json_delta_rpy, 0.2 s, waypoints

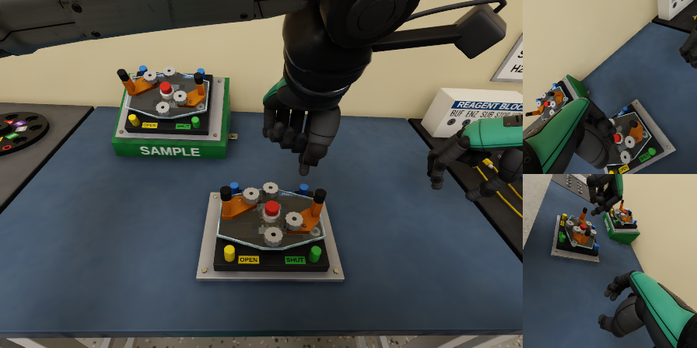R 359 -406 107, 0 1 -100, 77 64 1, 33, tips 15 23 124, 23 71 125, 7 71 125, -10 40 66, -21 39 60. L 400 -156 156, -18 5 -98, -95 24 18, 0, tips 21 -44 80, 17 -49 125, 6 -44 75, -10 -40 66, -23 -39 60. Base. Head -16 32. Camera 176 -25 379, 69 -23 -69, -26 -96 5

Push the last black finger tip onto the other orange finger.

{"right": {"position": {"x": -0.1, "y": 0.6, "z": -0.1}, "rotation": {"roll": 0.0, "pitch": 0.0, "yaw": 0.3}, "thumb": {"thumb_x": -1.0, "thumb_y": 1.0, "thumb_z": 0.1}, "index": {"index_x": 0.0, "index_y": -0.5, "index_z": 0.0}, "ring": {"ring_x": 0.0, "ring_y": 0.1, "ring_z": -0.2}, "little": {"little_x": 0.2, "little_y": -0.1, "little_z": 0.0}}, "left": {"position": {"x": -9.2, "y": -33.8, "z": -10.0}, "rotation": {"roll": -0.5, "pitch": -0.7, "yaw": 0.6}, "thumb": {"thumb_x": 0.0, "thumb_y": -0.1, "thumb_z": 0.5}, "index": {"index_x": 0.0, "index_y": 2.0, "index_z": -1.0}, "middle": {"middle_x": 0.0, "middle_y": 0.0, "middle_z": -0.1}, "ring": {"ring_x": 0.0, "ring_y": 0.0, "ring_z": -0.1}, "little": {"little_x": 0.0, "little_y": 0.0, "little_z": -0.1}}, "base": {"forward": 0.1, "left": -0.1, "turn_left": -0.1}, "head": {"pan": -0.2, "tilt": -0.1}}
